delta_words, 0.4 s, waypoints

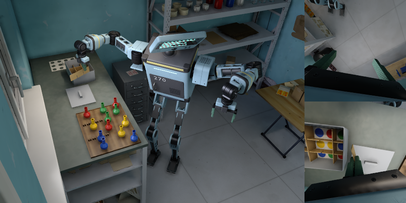R -501 1205 1843, 3 100 3, 73 0 -68, 2. L 461 1114 1212, 0 100 0, 93 0 -38, 110. Base. Camera 1376, 2 64 77, 100 -3 0

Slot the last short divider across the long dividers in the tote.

R left 36 down 4 away 158 tipaway 1 cw 18 close 2 L right 0 B500500500
